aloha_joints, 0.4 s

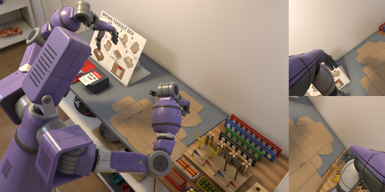R joints 89 37 -47 95 48 -99 22, 572 -208 200, -11 -23 -97, 97 20 -16, 49, tips 15 2 124, 15 89 123, 7 44 74, -10 40 66. L joints 122 52 -59 102 78 -103 43, 500 230 391, -3 0 -100, -100 3 3, 73, tips 15 -2 124, 21 -90 126, 4 -91 125, -12 -92 122. Torso joints 470. Base. Camera -172 -847 1272, 46 55 -69, 77 -63 1
[2.128, 0.913, -1.032, 1.782, 1.363, -1.791, 0.746, 0.77, 0.015, -0.002, 0.124, 0.021, -0.090, 0.126, 0.004, -0.091, 0.125, -0.012, -0.092, 0.122, 1.548, 0.653, -0.824, 1.666, 0.844, -1.736, 0.386, 0.51, 0.015, 0.002, 0.124, 0.015, 0.089, 0.123, 0.007, 0.044, 0.074, -0.010, 0.040, 0.066, 0.470, 0.000, 0.000, 0.000]

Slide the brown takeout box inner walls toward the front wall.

[1.953, 0.932, -1.111, 1.836, 1.279, -1.614, 0.744, 0.47, 0.016, -0.018, 0.124, 0.021, -0.079, 0.126, 0.004, -0.081, 0.125, -0.012, -0.081, 0.122, 1.466, 0.674, -0.843, 1.653, 0.804, -1.638, 0.379, 0.29, 0.015, 0.017, 0.106, 0.016, 0.076, 0.108, 0.006, 0.044, 0.075, -0.010, 0.040, 0.066, 0.470, 0.000, 0.000, 0.000]
